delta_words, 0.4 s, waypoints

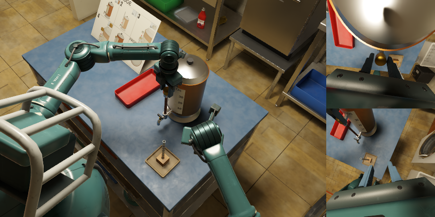R 139 782 428, 8 90 42, 98 0 -19, 40. L 42 872 700, 0 100 1, 63 1 -78, 37. Base. Camera 1120, 3 82 58, 100 -3 0

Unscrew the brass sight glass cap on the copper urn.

R right 0 L right 0 cw 23
